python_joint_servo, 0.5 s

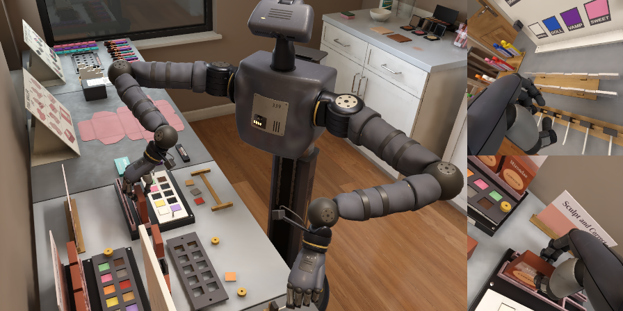R joints 98 59 -118 131 44 -87 112, 448 -276 139, -3 -5 -100, 84 -54 0, 18, tips 15 29 124, 23 62 126, 6 62 125, -10 43 56, -22 42 51. L joints 78 70 -87 114 50 -65 64, 538 329 164, 0 0 -100, -99 -17 0, 10, tips 17 -29 106, 17 -65 108, 6 -44 74, -10 -40 66, -22 -39 59. Torso joints 720. Base. Camera 1162 559 1019, -69 -46 -56, -56 83 1
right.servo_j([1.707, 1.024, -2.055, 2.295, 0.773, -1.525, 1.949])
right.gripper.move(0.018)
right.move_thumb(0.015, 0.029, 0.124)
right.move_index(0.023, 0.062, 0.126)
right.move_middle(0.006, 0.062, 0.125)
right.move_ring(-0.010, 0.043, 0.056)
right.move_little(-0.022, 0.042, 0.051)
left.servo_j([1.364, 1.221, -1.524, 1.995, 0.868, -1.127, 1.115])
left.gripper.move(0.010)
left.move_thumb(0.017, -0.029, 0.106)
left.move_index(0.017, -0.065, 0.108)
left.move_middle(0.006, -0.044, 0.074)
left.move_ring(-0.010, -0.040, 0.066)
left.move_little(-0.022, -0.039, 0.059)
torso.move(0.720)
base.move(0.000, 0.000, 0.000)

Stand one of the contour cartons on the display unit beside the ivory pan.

right.servo_j([1.669, 1.054, -2.069, 2.302, 0.701, -1.484, 1.978])
right.gripper.move(0.003)
right.move_thumb(0.016, 0.037, 0.122)
right.move_index(0.023, 0.058, 0.124)
right.move_middle(0.006, 0.057, 0.124)
right.move_little(-0.021, 0.041, 0.051)
left.move_index(0.017, -0.064, 0.108)
left.move_little(-0.021, -0.039, 0.059)
